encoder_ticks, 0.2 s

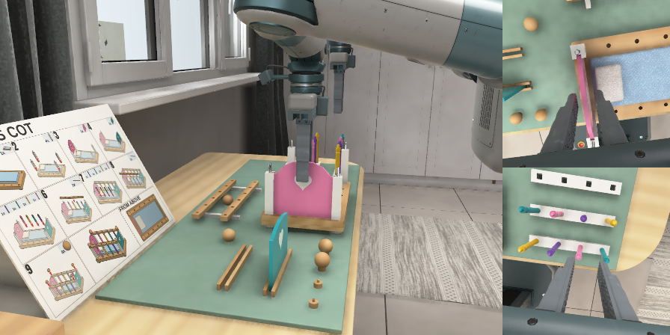R joints 103 78 -87 123 -78 102 -133, 440 -434 206, 0 0 -100, 0 -100 0, 35. L joints 104 28 -102 124 98 -79 93, 469 81 131, 0 0 -100, 0 -100 0, 26. Torso joints 579. Base. Camera 343 985 374, 25 -94 -24, -97 -25 0
3224,2931,1062,3450,1157,3209,536,35,3235,2369,891,3455,3161,1146,3109,26,579,0,0,2048

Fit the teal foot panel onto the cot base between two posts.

3224,2931,1062,3451,1156,3209,536,35,3279,2375,927,3443,3226,1114,3089,26,580,0,0,2048
